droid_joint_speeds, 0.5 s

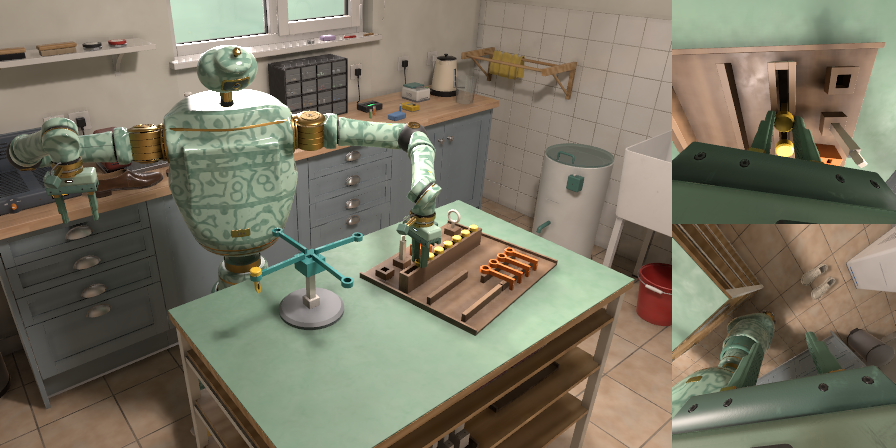R joints 106 84 -75 123 162 -144 98, 336 -393 274, -1 0 -100, 1 -100 0, 60. L joints 87 78 -91 96 115 -95 -24, 431 481 79, 0 0 -100, -95 -32 0, 25. Torso joints 339. Base. Camera 1694 -28 904, -87 19 -47, 21 98 -1

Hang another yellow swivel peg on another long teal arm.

[0.00, 0.00, 0.00, 0.00, 0.00, 0.00, 0.00, 0.46, 0.17, 0.04, 0.10, 0.06, 0.22, -0.35, 0.17, 1.00, 0.000, 0.000, 0.000, 0.000]
